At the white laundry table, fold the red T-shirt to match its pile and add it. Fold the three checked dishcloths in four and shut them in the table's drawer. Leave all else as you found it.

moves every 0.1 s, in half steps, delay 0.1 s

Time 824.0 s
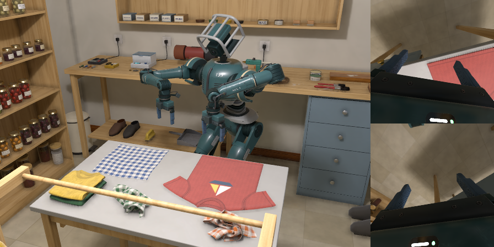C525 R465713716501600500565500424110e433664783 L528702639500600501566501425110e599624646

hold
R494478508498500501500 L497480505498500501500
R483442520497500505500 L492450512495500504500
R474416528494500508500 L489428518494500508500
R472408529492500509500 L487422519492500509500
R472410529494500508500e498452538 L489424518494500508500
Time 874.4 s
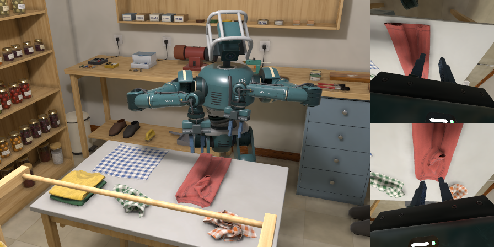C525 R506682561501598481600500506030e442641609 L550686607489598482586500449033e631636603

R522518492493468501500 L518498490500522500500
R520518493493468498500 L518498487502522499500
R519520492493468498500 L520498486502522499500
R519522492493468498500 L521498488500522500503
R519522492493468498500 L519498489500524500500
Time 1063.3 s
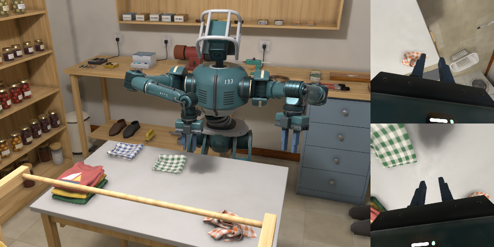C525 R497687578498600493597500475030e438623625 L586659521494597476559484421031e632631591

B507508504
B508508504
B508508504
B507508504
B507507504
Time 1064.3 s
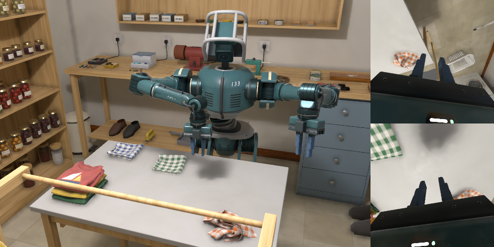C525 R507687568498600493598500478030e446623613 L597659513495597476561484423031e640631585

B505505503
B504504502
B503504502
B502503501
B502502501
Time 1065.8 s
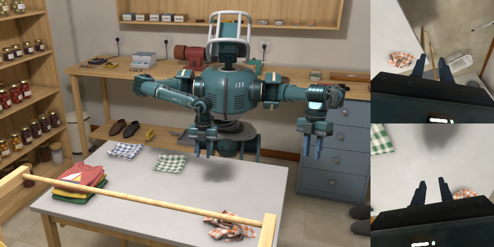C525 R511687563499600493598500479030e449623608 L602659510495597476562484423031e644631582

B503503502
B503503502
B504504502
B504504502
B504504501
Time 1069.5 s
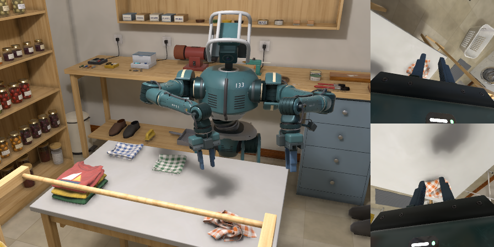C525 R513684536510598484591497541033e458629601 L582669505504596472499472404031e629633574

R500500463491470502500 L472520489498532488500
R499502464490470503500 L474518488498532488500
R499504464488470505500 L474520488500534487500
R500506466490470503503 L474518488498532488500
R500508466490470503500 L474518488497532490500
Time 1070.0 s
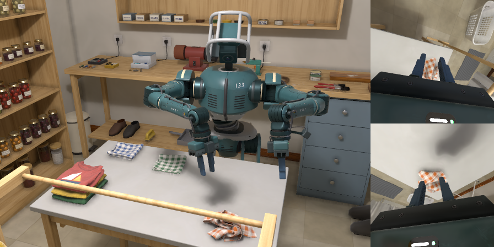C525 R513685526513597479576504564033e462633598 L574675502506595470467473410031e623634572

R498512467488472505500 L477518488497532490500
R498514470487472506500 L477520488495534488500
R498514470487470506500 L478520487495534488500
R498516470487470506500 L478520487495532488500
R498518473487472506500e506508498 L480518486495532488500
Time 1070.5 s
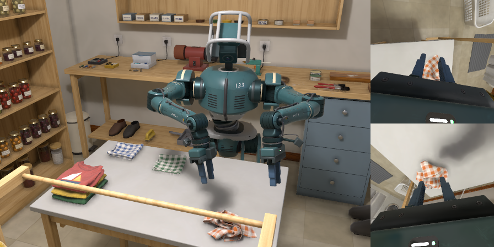C525 R513688518516595473556514582036e465637596 L568680499505593465438475425031e619636570

R496518477490474506500 L481518487495530488500
R496514480490478506500 L485516489495526491500
R497514484491482505500 L488514492496522493500
R498512488493486504500 L494508492498516494500
L496504495497508497500
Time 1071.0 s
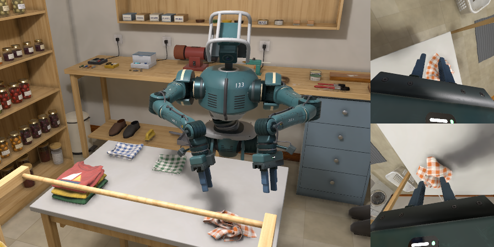C525 R512692512518593468536524590036e467640596 L564684496504591460420479444031e616638569

R500502497498498501500 L499502498
R500498500 L500500500500500500500
hold
hold
R502510493
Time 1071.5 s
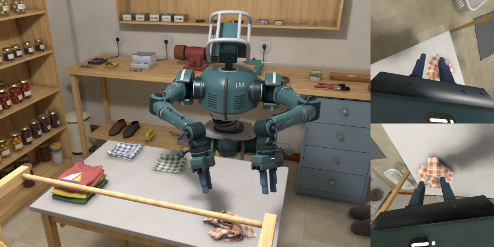C525 R512693512518593467534526590036e467640596 L564684495504591459419479445031e616638569

R505522485499500498497
R509534477499500496500
R509542474498500494500
R511550472498500494500
R509556474498500494500
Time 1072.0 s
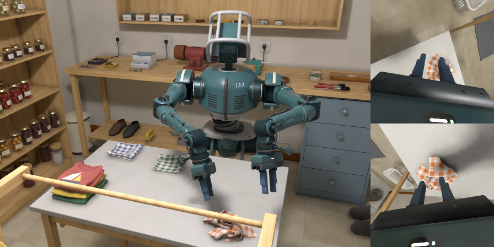C525 R514702506521592466535525590033e474647594 L563684496504591459419479445031e616638569

R509556479498498494500
R505552485
R504542492497500497500
R503532495497500497500
R500518497
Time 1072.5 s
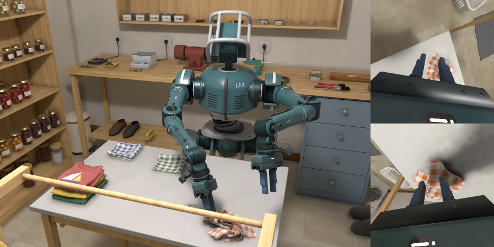C525 R516714503525590465535525590033e480655593 L564684496504591459419479445031e616638569

hold
hold
hold
R500504500503500495500
R500510500505498490500
R503512500505498488500
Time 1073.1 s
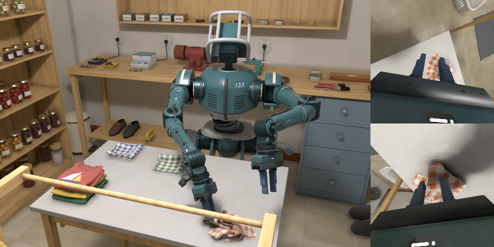C525 R516716502528590466536523590033e482657593 L564684496504591459419479445031e616638569

R503512500505498488500
R501514502507496489500
R503514503507496489500
R504508505
hold
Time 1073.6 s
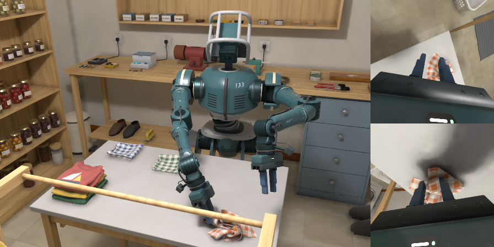C525 R516719503538588471535515592033e492658593 L564684495504591459419479445031e616638569

hold
hold
hold
hold
R498500501500500500491e466502503
R501500504497500500490e440506501
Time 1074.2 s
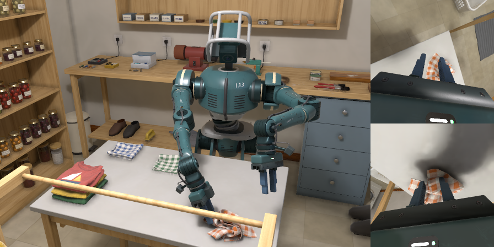C525 R517719503538588471535515592033e490658593 L564684496504591459419479445031e616638569

R501502507497500500490e444506503
R502498506499500498490
R502500506500500500490
R502498506498500501490 L500500500
R502500506498502501493
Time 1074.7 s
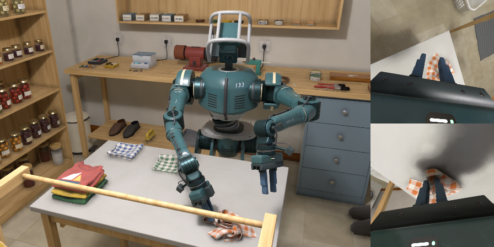C525 R517719505537588470535517592013e480659594 L564684496504591459419479445031e616638569

R501500507500502500493
R501500504499500498495
R500500503
R501502502500500500500
hold
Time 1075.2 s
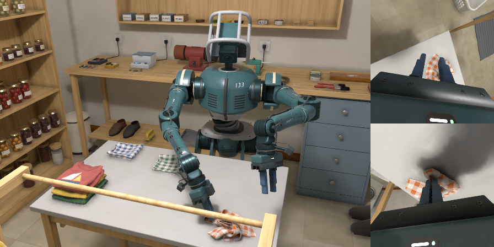C525 R517719506537587469536518592003e477659594 L563684496504591459419479445031e616638569

hold
R498498501
R497488503498500501500
R495476504
R494468505498500501500
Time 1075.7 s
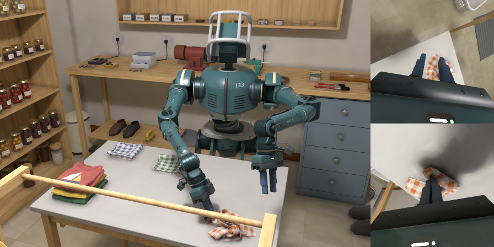C525 R517717506537587468536518592003e474658594 L563684496504591459419479445031e616638569

R495466507498500501500
R495468507500502503500
R497472505500500503500
R497482503498500501500
hold
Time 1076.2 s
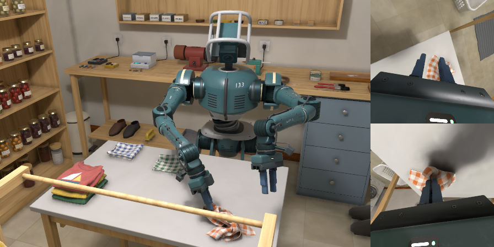C525 R516709508535588467536520591003e469654595 L563684496504591459419479445031e616638569

hold
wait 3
R501500502
hold
hold
hold
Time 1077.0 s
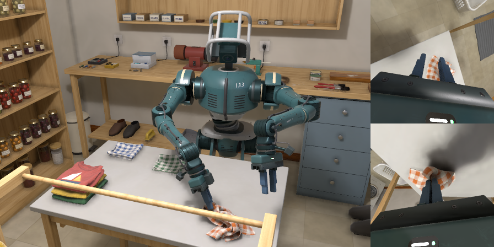C525 R516709508535588467536520591003e469654595 L563684496504591459419479445031e616638569

L494514500500506497500
L486528499500512494500
L479544497502516493500
L475552495501520492500e479514497
L474562494499522490500
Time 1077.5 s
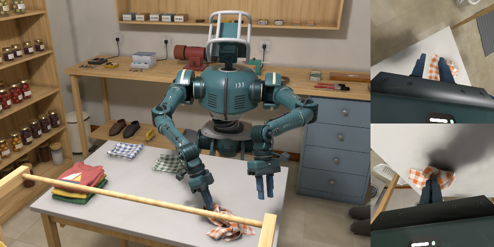C525 R516709508535588467536520591003e469654595 L560693495504591459412484455031e613641569

L471568493501524489500
L471572493502522490500
L471570491501520492500
L474566491499518493500
L477558491500514494500
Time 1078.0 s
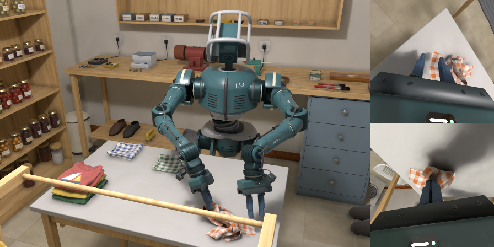C525 R516709508535588467536520591003e469654595 L551713493504591459404493474031e603650568

L482546491500510494500
L486536493500508497500
L492520496
hold
hold
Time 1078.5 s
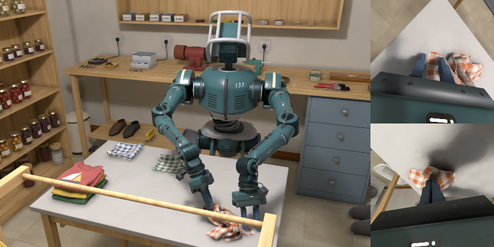C525 R516709508535588467536520591003e469654595 L549719492504591459403494478031e597655569

hold
L500506500
L498512501
L497516503
L497514503
L497508503
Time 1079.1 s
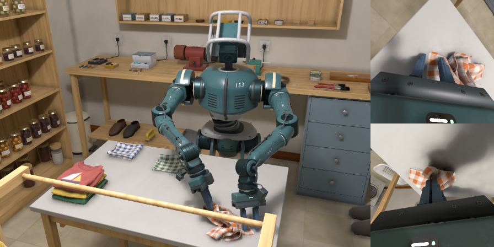C525 R516709508535588467536520591003e469654595 L548721492504591459403494478031e597656569

L497506503500500500495
L496506501
L492506499500500500490
L486506499
L486506499501502502492
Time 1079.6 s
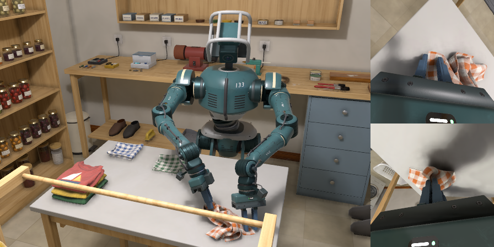C525 R516709508535588467536520591003e469654595 L548721492505591459403495478021e595656569

L489506499
L494506500500500500496
L492506499
L494506500502500499495
L492506499
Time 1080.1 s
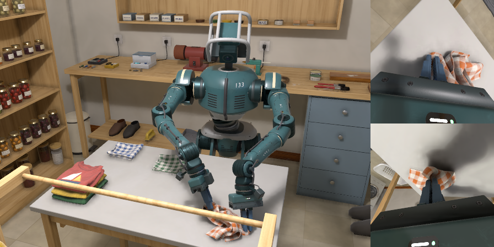C525 R516709508535588467536520591003e469654595 L546721492504591459403495478003e593657569

hold
hold
L497506500
hold
L498504501501500502500
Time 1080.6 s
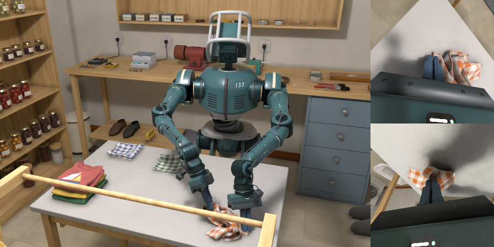C525 R516709508535588467536520591003e469654595 L545721491505591459403495478002e591657569

L500496503501498504500
L504484505
L507472505501496504500
R500500500 L508468506501496504500
L506472508501496504500
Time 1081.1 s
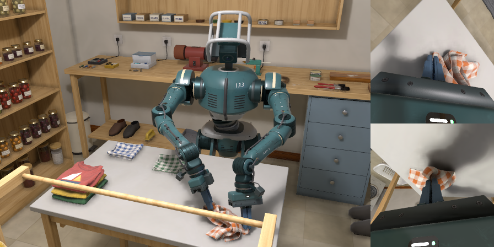C525 R516709508535588467536520591003e469654595 L546717493503592460403492476002e596654569

L505474506501496504500e523480499
L503484503501498504500e510484497
hold
L500500500
hold
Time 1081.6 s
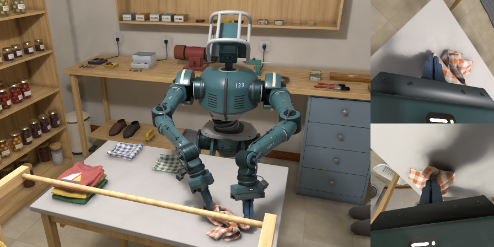C525 R516709508535588467536520591003e469654595 L547713493501592460404490474002e599651568

hold
R497494503498500501500 L500494503500496503500
R494488505 L500486506500490506500
R489480509496500501500e471480509 L499476508498486510500
R488476513494500500500 L499470511499484514500
R483470517494500500500 L499464514500480516500
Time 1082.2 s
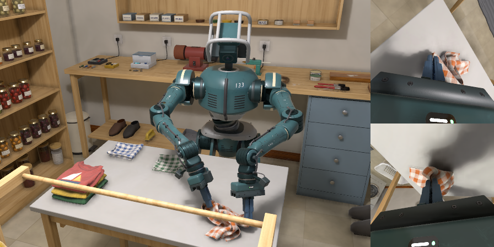C525 R514706509534587465536523591003e463651597 L547709495499591459407484467002e603649568

R484464519493498501500 L499460517500478516500
R483460520493498501500 L498456520499478517500
R483458523493500501500 L498454523499478517500
R483456523493500501500 L498452523499476517500
R483454523493498501500 L497450524499476517500
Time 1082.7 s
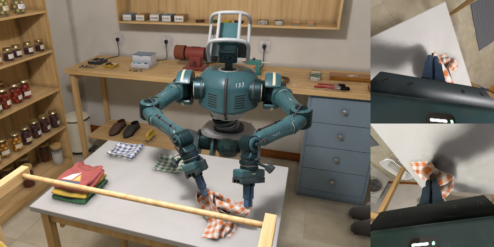C525 R510696515534585459535529589003e452645602 L546698500493590458419471450002e611645568

R482452526493498501500 L498448525499478517500
R484450527492498499500 L499446527499478517500
R485446529492498499500e462470530 L499442533498478520500
R483442530492498499500 L499438535498478520500
R483438533492498499500 L500436537498478520500e525468508
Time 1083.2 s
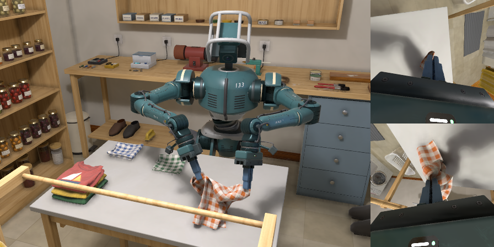C525 R505681522535581453534536587003e442638609 L546682508487588454439456434002e619640570

R483438536492498499500 L498436538499476517500e523472509
R484436534490498498500 L497436539499478517500e521474509
R484438534490498498500 L500436540499478517500
R486440536493498498500 L500438540500480516500
R484438537493498498500 L498438541500480513500
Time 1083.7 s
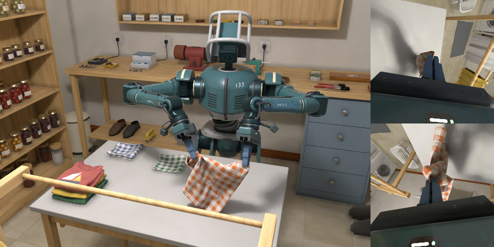C525 R501666531536577447533543584003e434633618 L546666518483585450459448425002e625632572

R483440536493498498500 L498440541499480511500
R484442534495498497500 L499442543501480510500
R487448534495496497500 L500446540499482508500
R489452530e483482530 L499452535501486507500
R489462525497498497500 L499462530501488504500
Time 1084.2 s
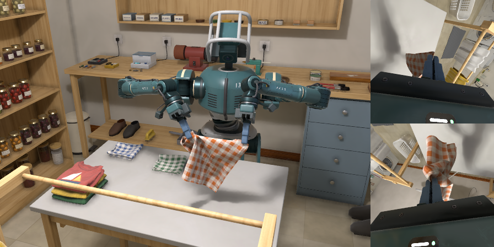C525 R497651540539573444532547582003e428629626 L546651529484583447478444420002e625626574

R494470518 L501472523500492503500
R498484510 L499486511
R500494503 L500494503500498500500
L500500500
hold
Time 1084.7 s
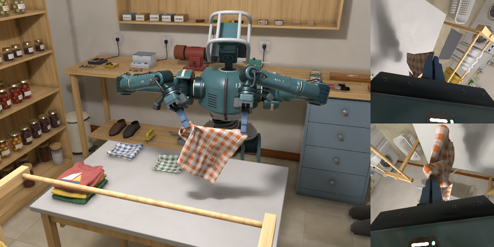C525 R496645543540572443532547582003e427628628 L546645533485583446483444419002e624624574

hold
hold
hold
R497500500499498496500 L502500499501500502500
R496500501499496490500 L502500499501500504500
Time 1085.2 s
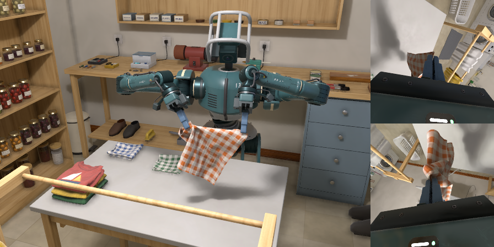C525 R496646543542571443532547582003e427628629 L546646533485583446483444419002e624624574

R493500501501496486500 L503500500502502506500
R493500501501494483500 L504500499504502505500
R493500501503492479500 L506500498504502505500
R490500501503492476500 L506500498504502507500e511500504
R491498502501492476500 L504500499504502507500
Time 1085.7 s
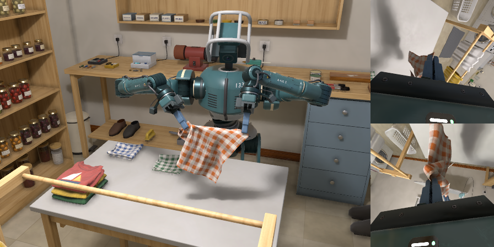C525 R495646544555565447535540585003e424634631 L546646532480584449485446417002e627625575

R491498502502492477500 L507500499505502506500
R488500502503492479500 L507500499504502505500
R490500501502492480500 L506500498504502505500
R491500502501494483500 L506500498504500505500
R493500501501496489500
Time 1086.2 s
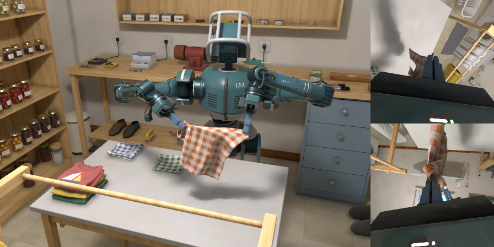C525 R493646544571552453535531588003e422641633 L547645532474584453486448416002e630626575

R493500501500500494500
L504502499500500500500
R496498501500500500500
hold
hold
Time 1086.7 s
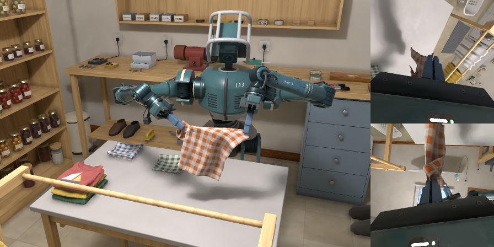C525 R493645544573550454535530589003e422642633 L548646532473584453486449415002e630627576

hold
R496500501500502500496
R493500501
R490500501
R488500502500500500508
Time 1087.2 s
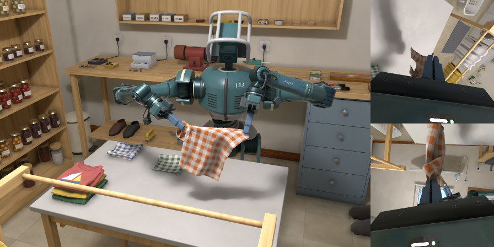C525 R492645544573550454536530589003e421642634 L547646532473584453486449415002e630627576

R488502502
R488502502500500500500
R491500502
R491500502499500498500
R493500501
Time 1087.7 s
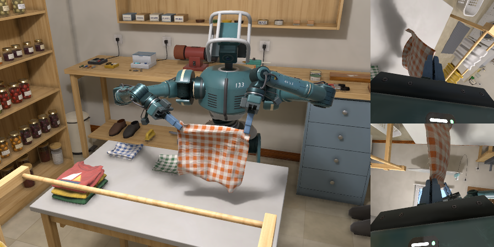C525 R490646545574549454536530589003e421643635 L548646532473584453486449415002e631627576

R493500501
R491498502500500500500
R491500502
R490500501499500498500
hold
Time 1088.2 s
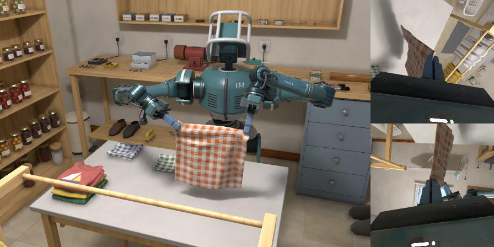C525 R488646545575547454536530589003e420644636 L548646532473584453486449415002e630627576

hold
R497500500501502502500
hold
hold
hold
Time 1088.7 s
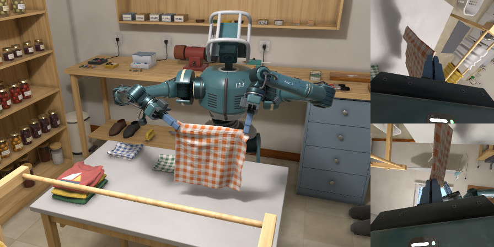C525 R488646545575547454536530588003e420644636 L548646532473584453486449415002e630627576

R496500501
B498502499
B491508495
B480516489
B471524483
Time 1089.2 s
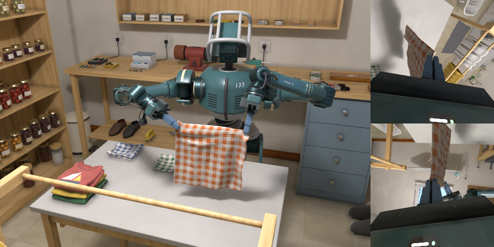C525 R489646547575547453537529588003e424644641 L548646534473584454485449415002e633627577

B464529480
B461532478
B461532478
B465530479
B471525483
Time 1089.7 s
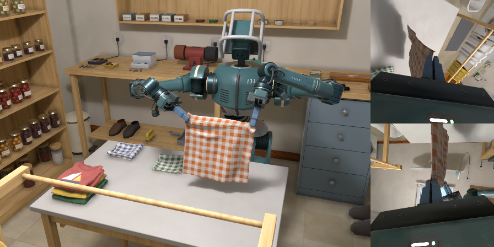C525 R500645568571547447543530585003e442644667 L558646550469584456479449417002e646627587

B479517488
B489509494
hold
hold
hold
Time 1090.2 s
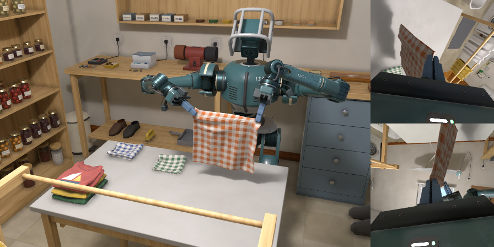C525 R505646575569547445546530584003e448644673 L562646555468584457476449418002e650627589

hold
hold
hold
R500500500500500500500 L500500500500500500500
R500500500500500500490
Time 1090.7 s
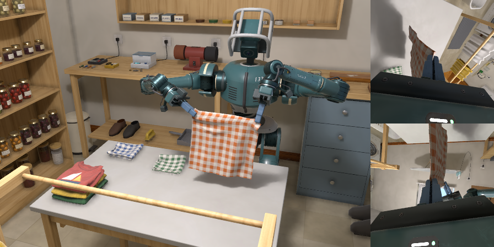C525 R505646575569547445546530584003e448644673 L562646555468584457476449418002e650627589

R505500493 L508500494
R515502484501500502500 L517502483
R526506475501498504500 L528506474502498499500
R532512473501496504500 L535510470502498496500
R530520480501496504500 L533520480503498495500
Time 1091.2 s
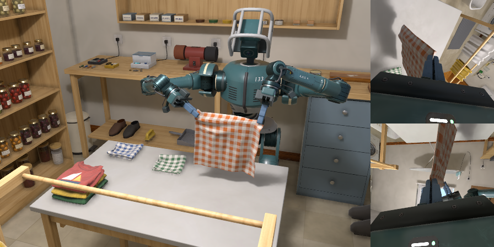C525 R510647571570548447544530585002e450644668 L567647551469585457476449417002e653628589

R523530491501496507500 L525530492503498495500
R517542504501496507500 L518542506503498495500
R514556517501494507500 L516554518505500493500
R514562525501494507500e491510518 L515560527508500494500
R513558531501494507500e491510523 L513556531508500494500
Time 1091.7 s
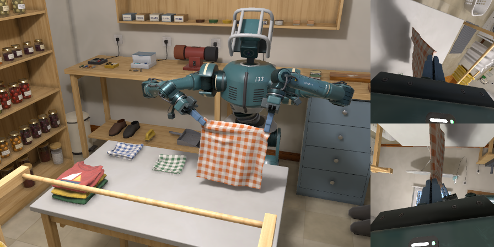C525 R515657572569552450539531587002e450647667 L572657552473588460475454415002e657633590

R511550535501494507500 L513550534510500494500
R512548539502494506500 L512546539510500494500
R512544542502494506500 L513544544510500494500
R515540545501494504500 L516540547512500495500
R515538548501496504500 L517538548513500494500
